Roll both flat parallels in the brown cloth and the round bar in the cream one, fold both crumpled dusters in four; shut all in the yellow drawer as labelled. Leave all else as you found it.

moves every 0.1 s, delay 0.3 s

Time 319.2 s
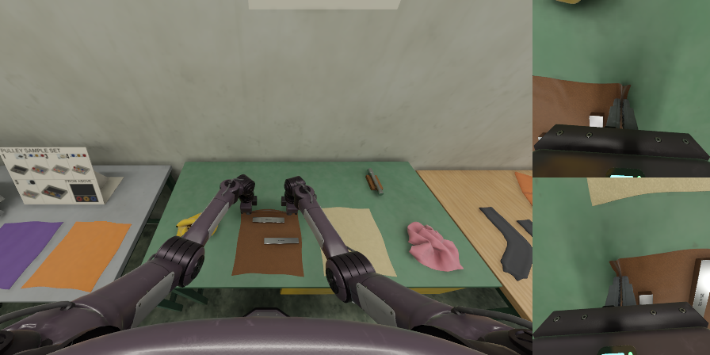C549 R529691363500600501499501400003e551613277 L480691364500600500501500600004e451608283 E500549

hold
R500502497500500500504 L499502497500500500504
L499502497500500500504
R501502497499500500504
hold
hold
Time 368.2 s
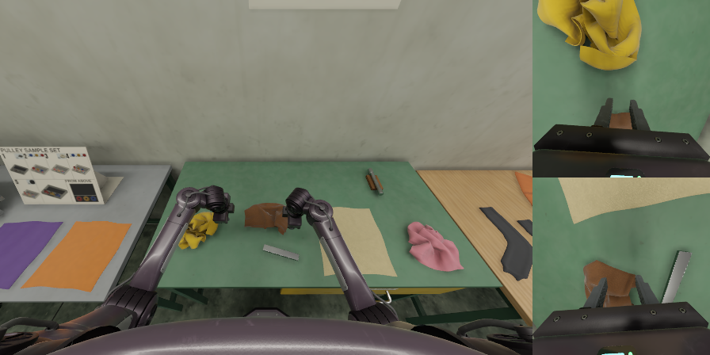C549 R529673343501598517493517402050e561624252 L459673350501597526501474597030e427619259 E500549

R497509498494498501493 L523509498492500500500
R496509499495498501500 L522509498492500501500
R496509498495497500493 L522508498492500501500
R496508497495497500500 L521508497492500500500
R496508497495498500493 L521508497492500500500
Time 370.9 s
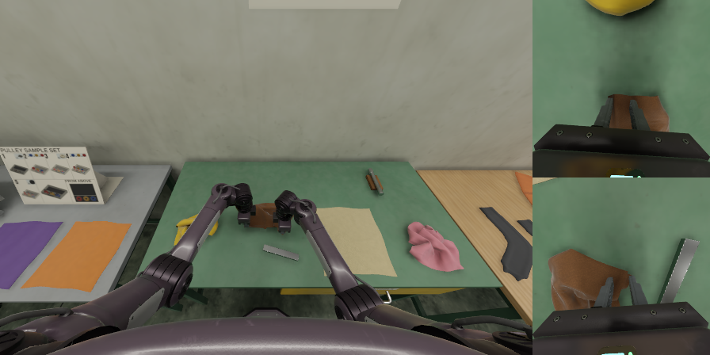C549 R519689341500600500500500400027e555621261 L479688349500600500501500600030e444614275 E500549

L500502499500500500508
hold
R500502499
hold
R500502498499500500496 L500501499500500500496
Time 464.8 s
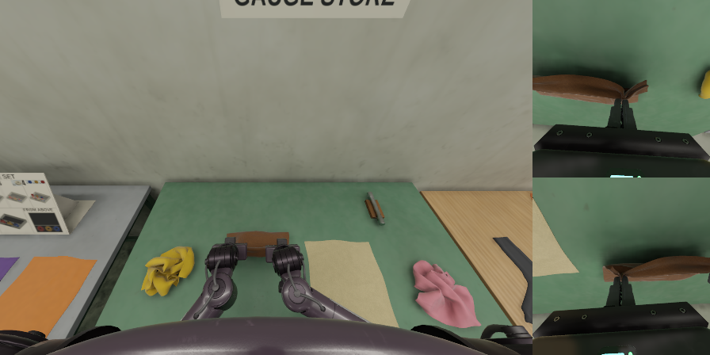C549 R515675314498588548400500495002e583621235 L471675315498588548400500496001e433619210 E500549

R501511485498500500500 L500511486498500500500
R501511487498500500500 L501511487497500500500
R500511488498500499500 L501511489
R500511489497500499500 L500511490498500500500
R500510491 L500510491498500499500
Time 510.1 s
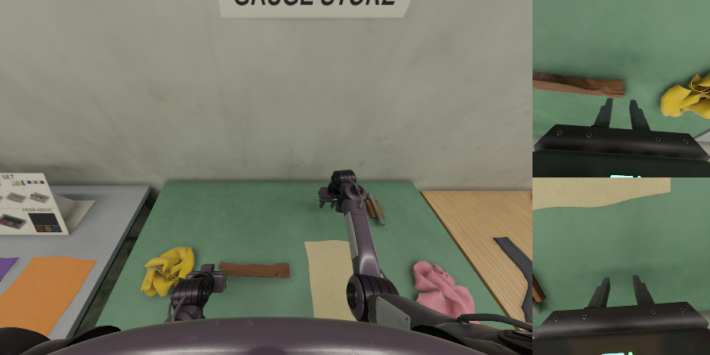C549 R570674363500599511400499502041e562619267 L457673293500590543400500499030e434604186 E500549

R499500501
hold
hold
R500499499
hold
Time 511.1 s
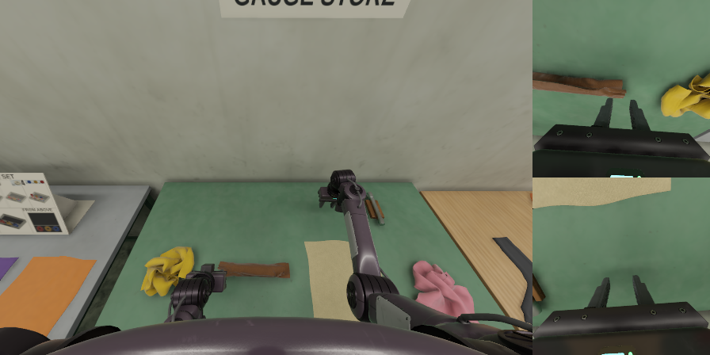C549 R571674364500599511400500502041e563619268 L458673293500590543400501499030e435604185 E500549

B501452500
B502447501
L500499499 B502444501
B501443501
B501444500
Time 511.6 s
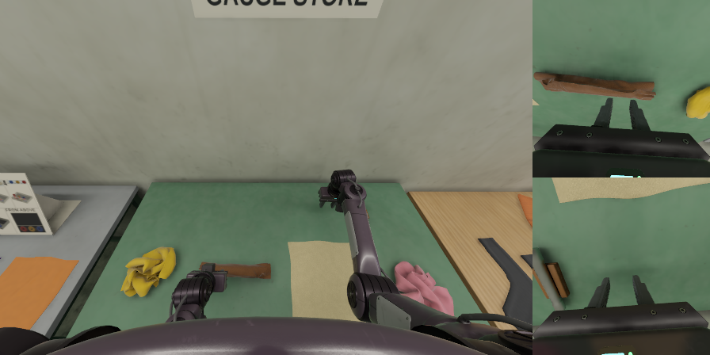C549 R570674364500599511400500502041e559619268 L457673293499591542400500499030e430604186 E500549

B502447500
B502453500
R499499499 B501460501
B500468500
B500478500
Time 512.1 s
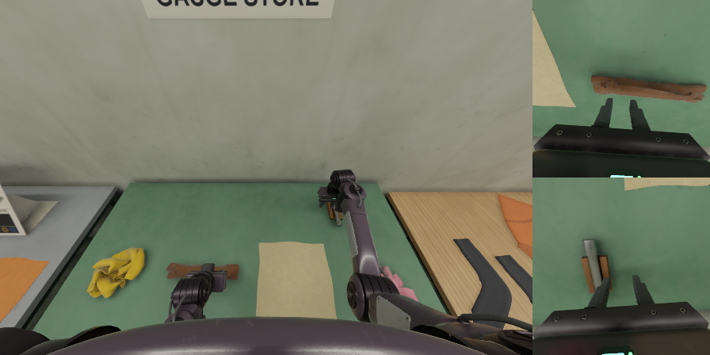C549 R570674364500599511400500502041e561619268 L457673293499591542400499499030e433604186 E500549

B501490500
hold
hold
hold
hold
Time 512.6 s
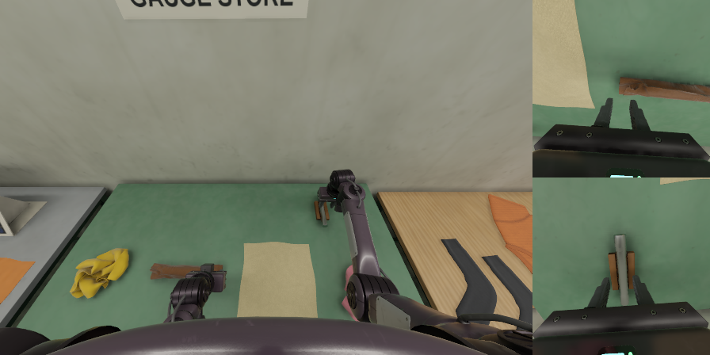C549 R569674364500599511400500502041e562619268 L456673293499591542400500499030e433604186 E500549

hold
hold
hold
hold
R499500500500500500497
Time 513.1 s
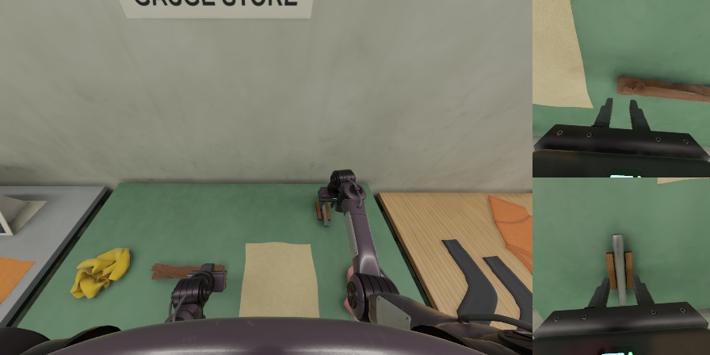C549 R570674364500599511400500502041e562619268 L457673293499591542400500499030e433604186 E500549

R500507504497500500500
R501514508495501500500
R501515508496501500500
R500514506497501500500
R500511502
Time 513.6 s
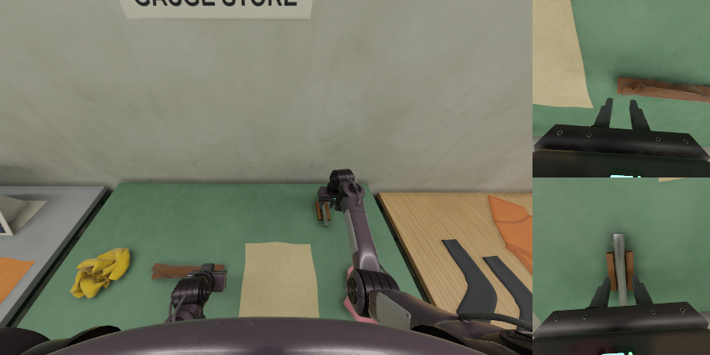C549 R571677366500600506400500503038e564617273 L457673293499591542400500499030e434604186 E500549

R500509499
R500508499
R500507500
R500507499
R500506499
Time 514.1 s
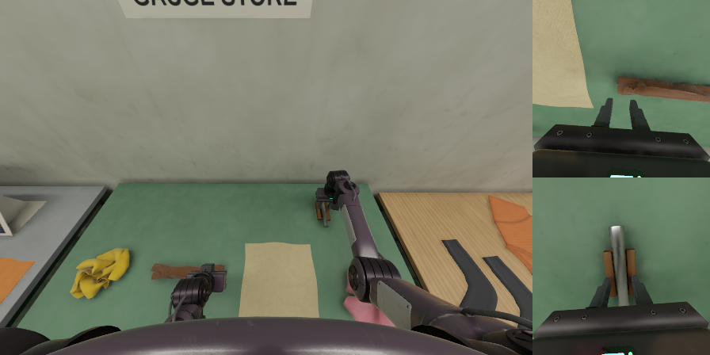C549 R571684367500600504400500504038e564614276 L457673293499591542400500499030e434604186 E500549

R500504499
R499502499
hold
hold
hold
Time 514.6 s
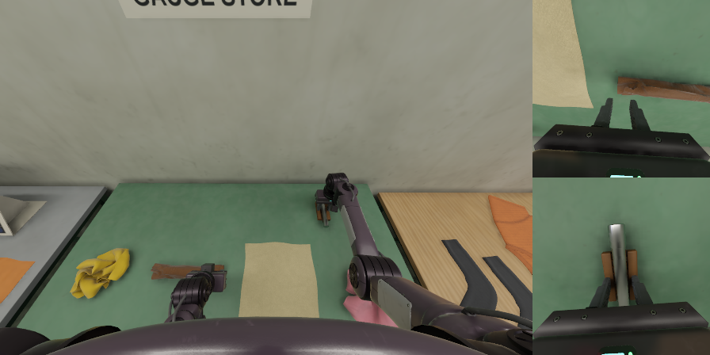C549 R571687368500600504400500504038e565614277 L457673293499591542400500499030e434604186 E500549

hold
R499500499500500500463
hold
hold
hold
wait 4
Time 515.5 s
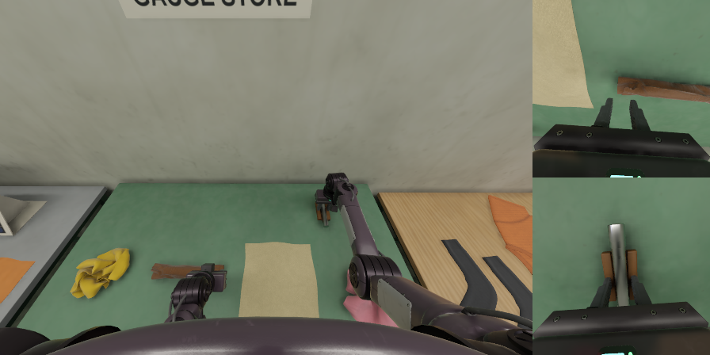C549 R570687368500600504400500504025e565614277 L457673293499591542400500499030e434604186 E500549

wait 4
R500497499
R500494499
R500491499
R500488499
R499489498
R499488499
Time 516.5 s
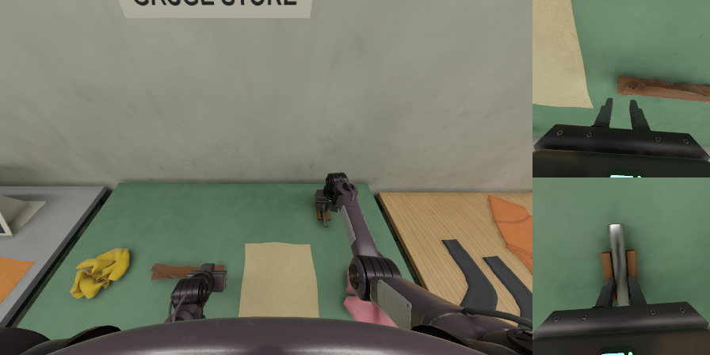C549 R570686367500600504400500504025e564614276 L457673293499591542400500499030e434604185 E500549

hold
R500495500
hold
hold
hold
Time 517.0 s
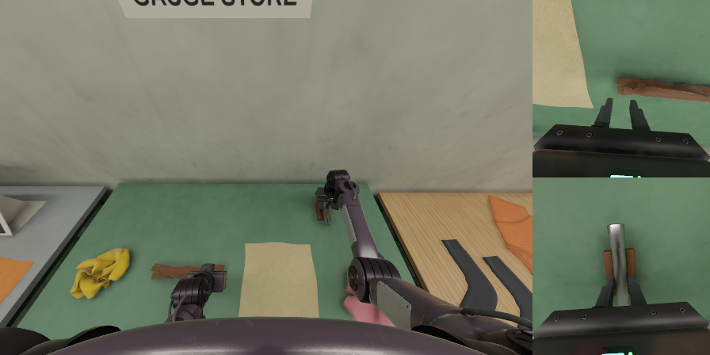C549 R570683367500600504400500504025e564615276 L457673293499591542400500499030e434604186 E500549

hold
R499496498
R499496497
hold
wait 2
R494495498
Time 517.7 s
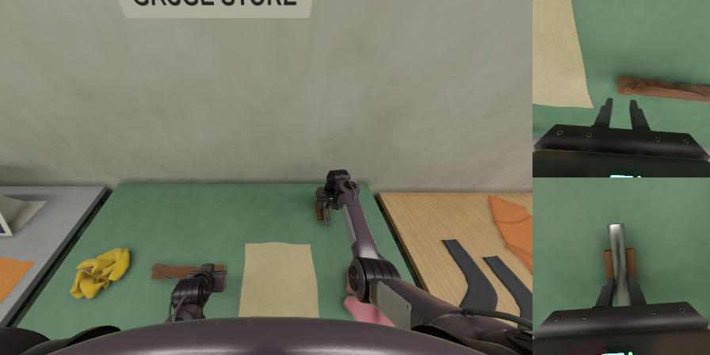C549 R570682367500600504400500504025e564615275 L457673293499591542400500499030e434604186 E500549

R488493497
R485493496
R484495495
R482496494500498500500
R480497492500495500500
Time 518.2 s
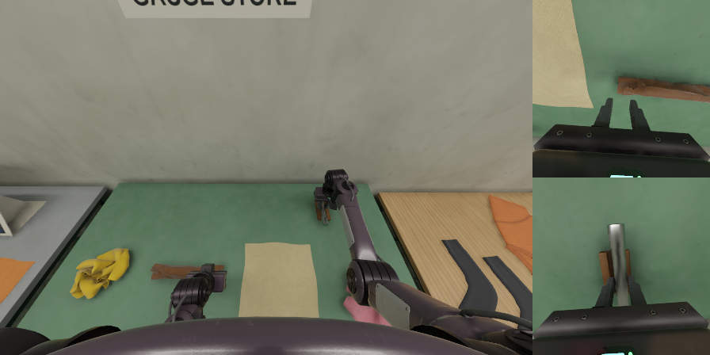C549 R566681366500600504400500504025e562616274 L457673293499591542400500499030e434604186 E500549

R478497490500492500500
R477498488500489500500
R475497487500486500500
R475498485500484500500
R476498485500483500500
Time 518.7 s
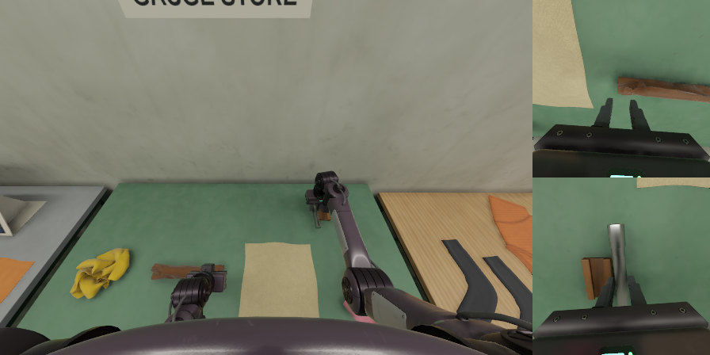C549 R555681362500600504400500492025e559618270 L457673293499591542400500499030e434604186 E500549

R477498484500483500500
R478498484500483500500
R479498484500484500500
R481498484500485500500
R483498485500485500500
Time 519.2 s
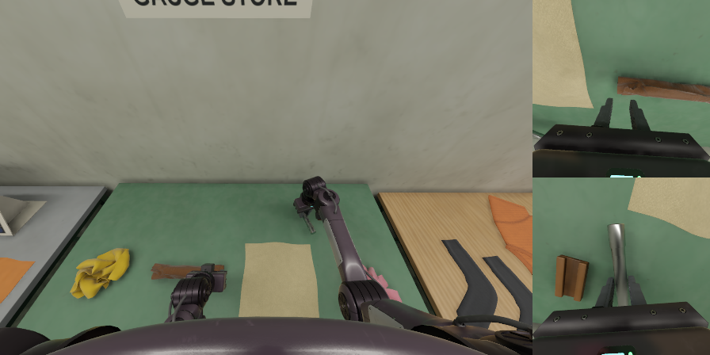C549 R541681353499600504409501458025e557621263 L457673293499591542400500499030e434604186 E500549

R483499485499485500500
R483498485499486500500
R484498484500486500500
R485499483500485501500
R485499483500485501500
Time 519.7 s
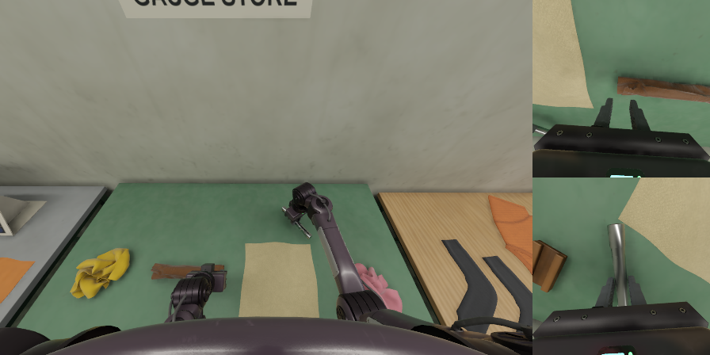C549 R532681346498600502423500436025e555622258 L457673293499591542400500499030e434604186 E500549

R485499484500485500500
R486499483500485500500
R487500483500485500500
R487500483500485500500
R487500482500485500500
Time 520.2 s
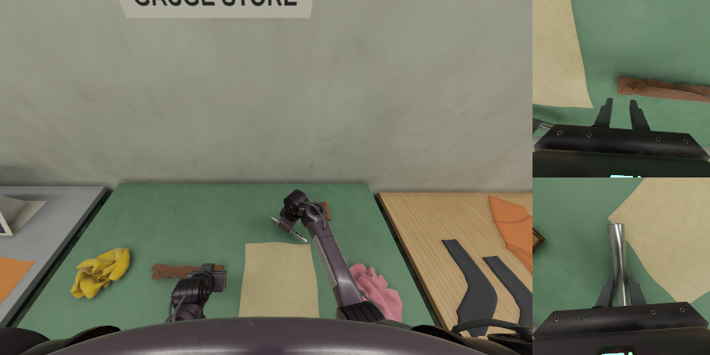C549 R523682336497600502448500415025e554624253 L457673293499591542400500499030e434604186 E500549

R488499482500484500500
R489499481500484500500
R490500481500484500500
R490500481500484500500
R490500481500484500500
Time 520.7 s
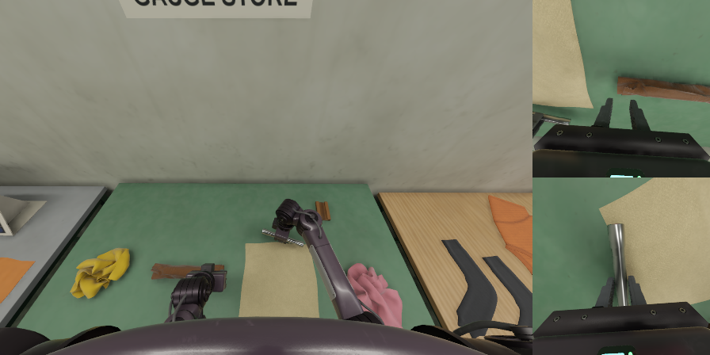C549 R516683327497600501476500403025e554624248 L457673293499591542400500499030e434604186 E500549

R492500482500485500500
R495499489500491500500
R499498496500497500500
hold
hold
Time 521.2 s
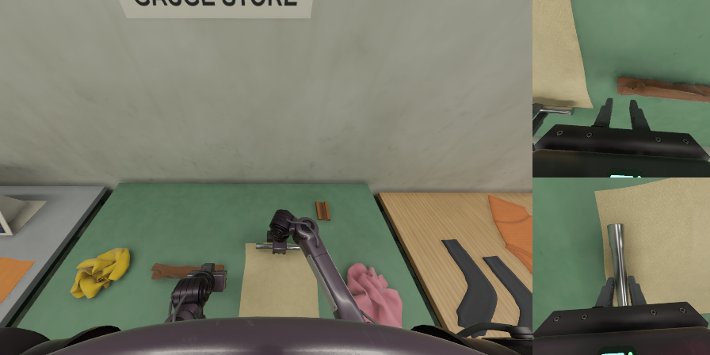C549 R512684319497600500500500400025e555625244 L457673293499591542400500499030e434604186 E500549

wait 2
R500498499
hold
R501498499
hold
R501498499
hold
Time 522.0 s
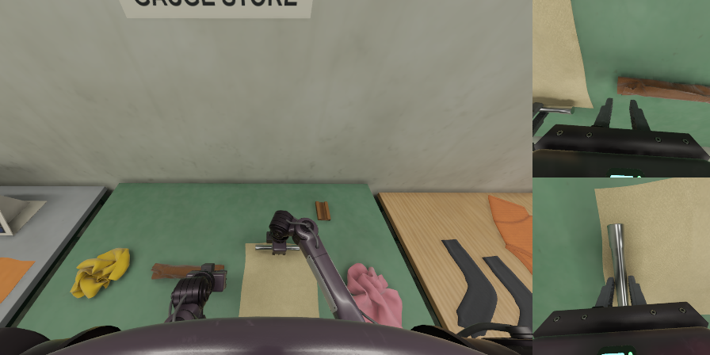C549 R512684319497600500500500400025e554625244 L457673293499591542400500499030e434604186 E500549

B497500500
B487500500
B473500499
R500496495 B459500499
B449500499
B443501499
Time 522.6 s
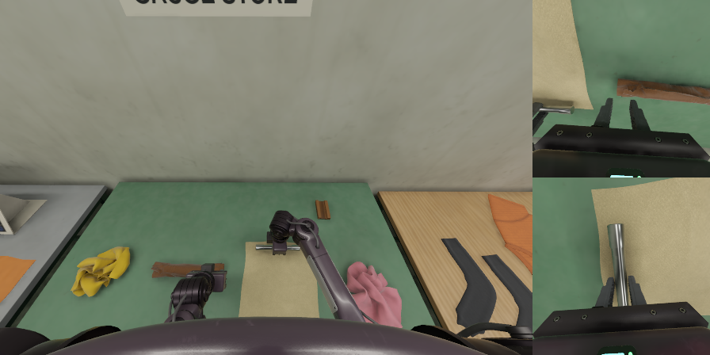C549 R513684317497600499500499400025e555625240 L457673291499591541400500499030e434604182 E500549

B442501499
B444500500
B449500500
B458500499
B469500499
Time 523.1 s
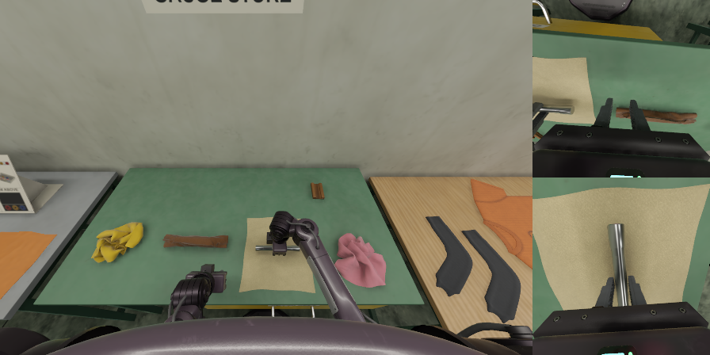C548 R513684320497600500500500400025e555625245 L457673294499591542400500499030e434604188 E500549

B483500500
hold
hold
hold
hold
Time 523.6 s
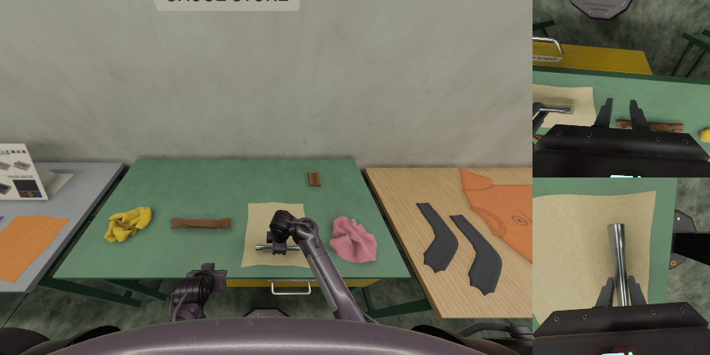C548 R512684320497600501500501400025e554625246 L457673295499591542400500499030e434605189 E500549

hold
hold
R501497498 L500499498 E500505
E500518
E500530
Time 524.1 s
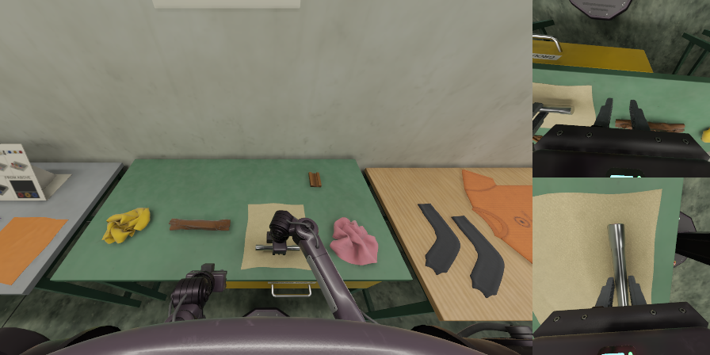C549 R512684319497600500500500400025e554625244 L457673293499591542400500499030e434604186 E500549

E500530
hold
hold
hold
hold
